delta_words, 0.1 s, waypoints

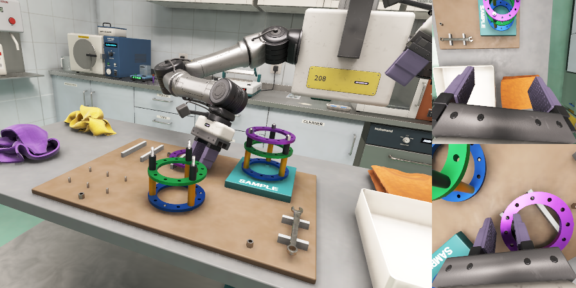R -17 271 623, -34 90 -28, -65 0 76, 32. L 353 22 532, -39 89 22, 51 1 86, 94. Camera 317, 3 34 94, 100 -8 0

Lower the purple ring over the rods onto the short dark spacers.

R right 0 tipaway 0 close 32 L right 0
